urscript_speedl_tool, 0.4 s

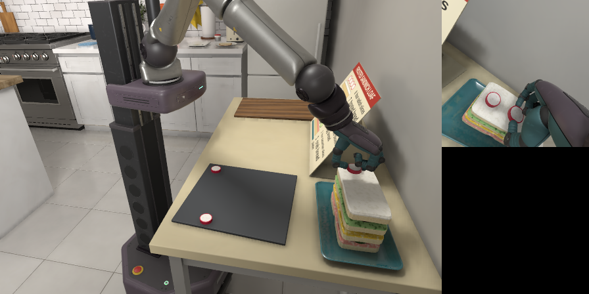R 294 381 568, -1 100 0, 97 1 -22, 16, tips 17 24 106, 17 66 108, 6 43 73, -9 40 65, -22 39 58. Base. Camera 522, -2 47 88, 100 4 0

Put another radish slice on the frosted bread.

speedl(in_tool([0.004, 0.015, 0.046, -0.01, -0.01, -0.02]), a=5)
rq_move(216)
set_thumb([0.000, 0.000, 0.000])
set_index([0.000, 0.000, 0.000])
set_middle([0.000, 0.000, 0.000])
set_ring([0.000, 0.000, 0.000])
set_little([0.000, 0.000, 0.000])
set_base([0.000, 0.000, 0.000])
